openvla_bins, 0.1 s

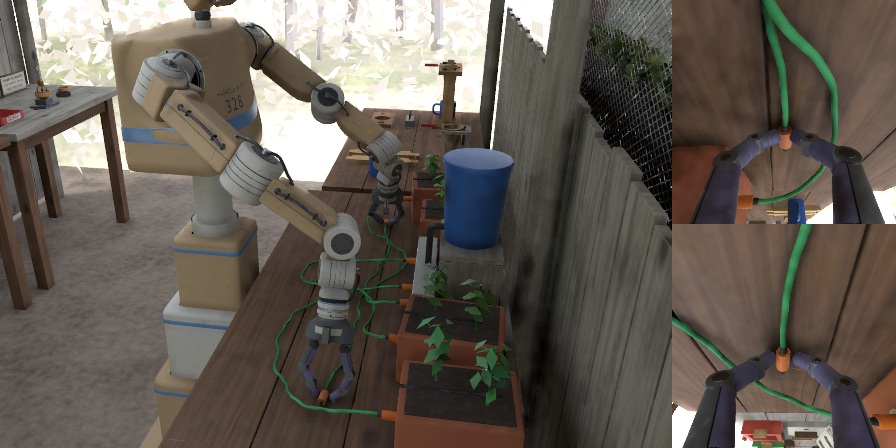R -22 322 1209, -10 99 6, 97 11 -23, 19, tips 0 -17 146, 0 18 146. L 155 -7 1933, 3 68 73, -100 -4 8, 8, tips 0 14 143, 0 -11 142. Base. Camera 809, 0 -91 -41

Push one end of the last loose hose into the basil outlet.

128 128 128 128 128 128 23 128 129 128 128 127 128 128 128 128 128 128 128 0 128 127 127 128 130 126 128 128 128
